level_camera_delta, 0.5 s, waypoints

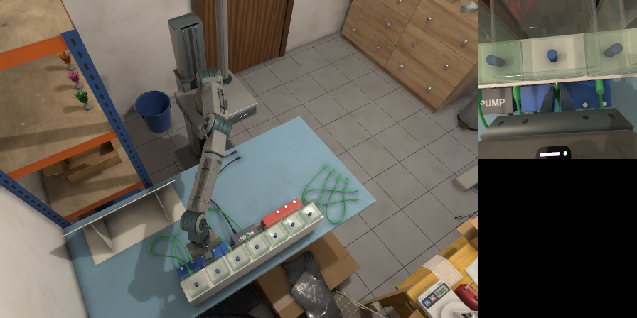R -87 1149 276, 21 92 -32, -85 1 -53, 11. Base. Camera 1266, 2 84 53, 100 -2 0

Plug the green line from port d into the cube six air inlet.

R502500497498500499489 B500500500
